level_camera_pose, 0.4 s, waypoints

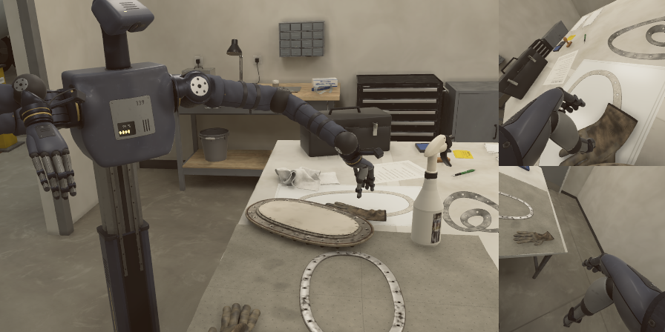R -425 367 999, 0 100 0, 56 0 -83, 96, tips 15 -12 123, 21 106 124, 4 106 125, -13 107 122, -28 104 102. L 371 634 1552, 4 100 -1, -61 2 -79, 67, tips 13 -5 124, 22 -86 129, 2 -88 126, -12 -87 122, -27 -87 110. Camera 719, -1 32 95, 100 4 0
R394592500500600500556500417096t500500500i500500500m500500500r500500500l500500500 L593659638504600499439502421067t500500500i500500500m500500500r500500500l500500500

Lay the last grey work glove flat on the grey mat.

L595672634505600500440503420067t502498501i499498497m502500499l499497499
